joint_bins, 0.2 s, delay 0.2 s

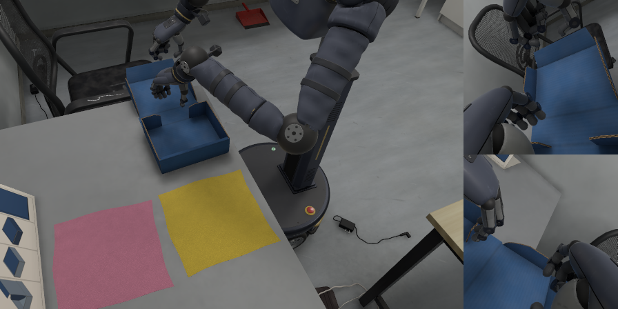R joints 71 53 -105 131 19 -73 93, 431 -156 945, 5 2 -100, 100 6 5, 22, tips 16 21 106, 17 72 108, 6 44 75, -10 40 66, -21 39 60. L joints 36 27 -59 107 45 -64 0, 452 -6 914, 1 -1 -100, -47 88 -1, 51, tips 15 -14 124, 21 -80 125, 4 -80 125, -13 -80 121, -28 -81 109. Torso joints 797. Base. Camera 621 798 1633, -27 -58 -77, -93 36 6

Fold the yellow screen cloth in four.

131 112 130 123 134 115 137 59 128 128 128 128 128 128 128 128 128 128 128 128 128 128 128 125 139 135 134 129 128 134 134 128 128 128 128 128 128 128 128 128 128 128 128 128 128 128 128 128 128 128
